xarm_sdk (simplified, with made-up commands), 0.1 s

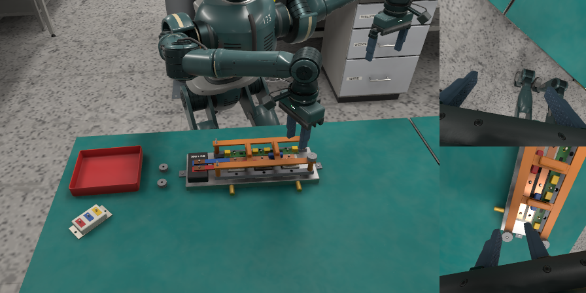R 547 -80 151, -1 0 -100, -99 -11 1, 37. L 360 340 198, 0 -1 -100, 8 -100 1, 110. Base. Camera 1143 -520 780, -69 27 -67, 40 92 -4
right.set_servo_cartesian([546.7, -80.1, 150.7, 179.6, 0.0, -83.5])
right.set_gripper_position(289)
left.set_servo_cartesian([359.9, 340.4, 197.7, 179.5, 0.2, 4.5])
left.set_gripper_position(850)
base.move(0.0, 0.0, 0.0)

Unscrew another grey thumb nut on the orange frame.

right.set_servo_cartesian([561.3, -44.1, 133.7, 180.3, 0.2, -93.0])
left.set_servo_cartesian([359.9, 340.3, 197.7, 179.5, 0.2, 4.5])
